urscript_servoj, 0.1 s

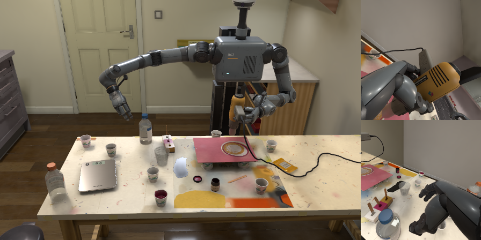R joints -31 76 35 74 120 -78 -35, 352 -643 974, -5 43 -90, 99 12 0, 70, tips 17 3 123, 27 90 124, 6 90 125, -13 40 66. L joints 0 26 -43 125 39 -17 77, 453 -92 1015, -7 -100 6, -99 7 9, 68, tips 17 -3 124, 28 -100 125, 6 -77 125, -14 -42 57. Torso joints 677. Base. Camera 1731 -465 1683, -88 6 -48, 6 100 1
servoj([-0.5343, 1.3238, 0.6132, 1.2876, 2.0991, -1.3540, -0.6063]) # right
rq_move(69) # right
set_thumb([0.017, 0.003, 0.123]) # right
set_index([0.027, 0.090, 0.124]) # right
set_middle([0.006, 0.090, 0.125]) # right
set_ring([-0.013, 0.040, 0.066]) # right
servoj([0.0026, 0.4518, -0.7455, 2.1781, 0.6884, -0.2958, 1.3498]) # left
rq_move(74) # left
set_thumb([0.017, -0.003, 0.124]) # left
set_index([0.028, -0.100, 0.125]) # left
set_middle([0.006, -0.077, 0.125]) # left
set_ring([-0.014, -0.042, 0.057]) # left
set_torso([0.677])
set_base([0.000, 0.000, 0.0000])

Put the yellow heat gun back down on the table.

servoj([-0.5369, 1.3227, 0.6156, 1.2892, 2.0991, -1.3537, -0.6067]) # right
rq_move(70) # right
servoj([0.0037, 0.4721, -0.7436, 2.1886, 0.7003, -0.2856, 1.3485]) # left
rq_move(114) # left
set_thumb([0.019, -0.033, 0.122]) # left
set_index([0.030, -0.090, 0.128]) # left
set_middle([0.005, -0.062, 0.121]) # left
set_ring([-0.013, -0.042, 0.057]) # left
